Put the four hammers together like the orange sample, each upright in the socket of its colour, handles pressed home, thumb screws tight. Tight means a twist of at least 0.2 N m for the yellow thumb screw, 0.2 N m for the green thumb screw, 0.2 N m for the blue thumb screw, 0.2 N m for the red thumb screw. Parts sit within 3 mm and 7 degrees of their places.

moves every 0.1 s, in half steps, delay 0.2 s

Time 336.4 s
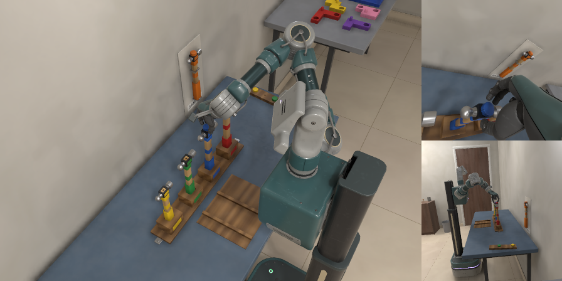C548 R484749496498600503433496574036t515522624i524572625m506572625r490540566l479539559e568685524

R500498500500408500500e587554505
R500498500498416501500
R498498501499430502500
R498500501501448502500
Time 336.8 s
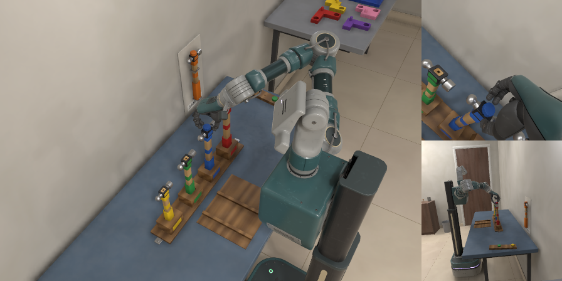C548 R484749496497600502402496522036t515522624i524572625m506572625r490540566l479539559e585696526

R499500498500472500500
R499498498500490500500
R501500498
hold
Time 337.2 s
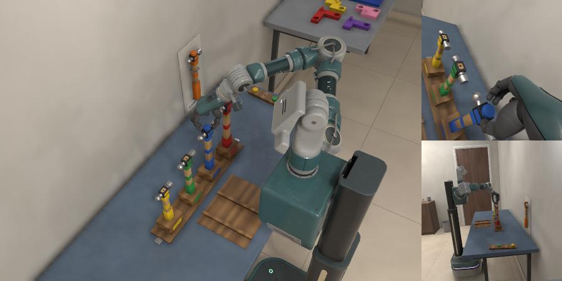C548 R484749496496600500401496490036t515522624i524572625m506572625r490540566l479539559e588698526

Rm500501500
R499500498t500507499i499497500m500498500r500500499l500501500
R498500499t500503500i500497500r500501500
Rt500504500i500496500m500496500l500500501
